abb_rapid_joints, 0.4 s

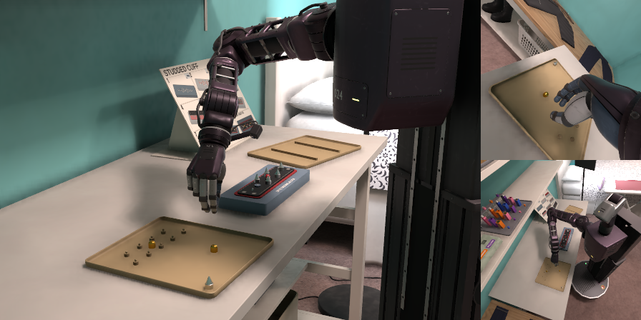R joints 66 72 -102 137 45 -38 23, 328 -141 79, 0 0 -100, 56 83 -1, 16, tips 13 25 104, 20 54 106, 5 54 105, -9 33 55, -18 33 50. Torso joints 693. Base. Camera 625 892 475, -31 -91 -27, -95 32 0
MoveAbsJ [65.9,72.1,-101.6,136.6,44.7,-37.9,22.8], vmax, fine, tool0;
g_MoveTo 16.4;
Set_thumb [12.6,24.7,104.2];
Set_index [19.7,53.7,105.6];
Set_middle [5.4,53.8,105.2];
Set_ring [-8.6,33.5,55.2];
Set_little [-17.9,32.9,49.7];
Set_torso [693.3];
Set_base [0.0,0.0,0.0];

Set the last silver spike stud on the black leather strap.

MoveAbsJ [60.7,48.6,-93.0,133.3,31.8,-58.8,48.4], vmax, fine, tool0;
g_MoveTo 18.4;
Set_thumb [12.6,23.7,104.2];
Set_index [20.1,55.0,105.6];
Set_middle [5.4,55.2,105.2];
Set_ring [-8.6,33.5,55.1];
Set_little [-17.8,32.4,50.2];
